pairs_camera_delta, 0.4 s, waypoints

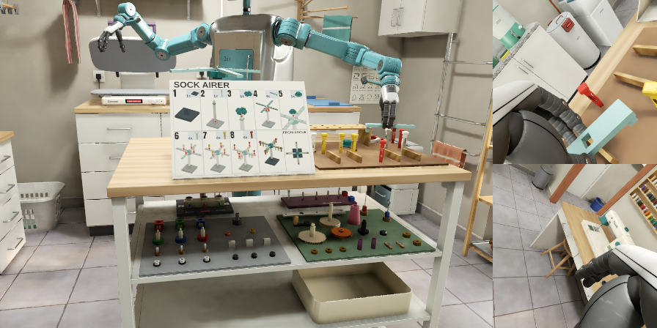R -657 -565 1843, -2 96 27, -59 21 -78, 96, tips 15 -12 123, 21 106 124, 4 106 125. L 491 -142 1317, -2 96 26, 10 -26 96, 19, tips 15 -30 124, 24 -65 125, 6 -64 125. Base. Camera 1208, 2 -96 -27

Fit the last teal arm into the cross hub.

R: position x=+0 y=+0 z=+0 | L: position x=-58 y=-75 z=+27 rotation rx=-0.7 ry=+31.2 rz=+8.9 grip=-15 thumb thumb_x=+1 thumb_y=-16 thumb_z=-5 index index_x=-1 index_y=+7 index_z=-2 middle middle_x=+0 middle_y=+9 middle_z=-4 | base forward=+0 left=+0 turn_left=+0.0
